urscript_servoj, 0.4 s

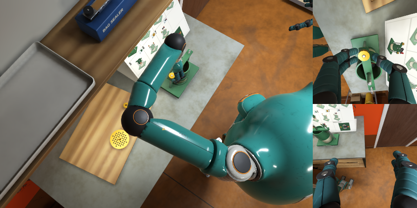R joints 4 73 68 136 104 -98 110, 320 -375 312, 66 25 -71, 35 -94 0, 126, tips 0 -75 146, 12 74 147, -12 74 147. L joints 114 62 -87 104 -73 83 71, 465 146 160, -2 1 -100, 99 12 -2, 32, tips 0 25 145, 12 -24 146, -12 -24 146. Torso joints 455. Base. Camera 159 435 1048, 25 -17 -95, -58 -81 -1
servoj([0.0730, 1.2782, 1.1897, 2.3759, 1.8089, -1.7163, 1.9250]) # right
rq_move(0) # right
set_thumb([0.000, -0.075, 0.146]) # right
set_index([0.012, 0.074, 0.147]) # right
set_middle([-0.012, 0.074, 0.147]) # right
servoj([1.9893, 1.0746, -1.5240, 1.8075, -1.2769, 1.4519, 1.2370]) # left
rq_move(190) # left
set_thumb([0.000, 0.025, 0.145]) # left
set_index([0.012, -0.024, 0.146]) # left
set_middle([-0.012, -0.024, 0.146]) # left
set_torso([0.455])
set_base([0.000, 0.000, 0.0000])

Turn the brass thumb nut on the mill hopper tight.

servoj([0.0723, 1.2779, 1.1876, 2.3763, 1.8077, -1.7154, 1.9247]) # right
servoj([2.0462, 1.0849, -1.6053, 1.8234, -1.2491, 1.3988, 2.2075]) # left
set_middle([-0.012, -0.025, 0.146]) # left
